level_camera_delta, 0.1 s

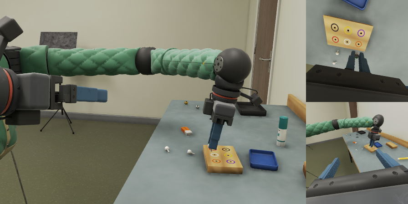R -136 110 468, 51 24 83, 86 -14 -49, 110. L 161 286 692, -16 99 4, -13 2 -99, 12. Camera 359, 0 25 97, 100 0 0

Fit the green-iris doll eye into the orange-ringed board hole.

R500500500500500500500 L518507498501503516496
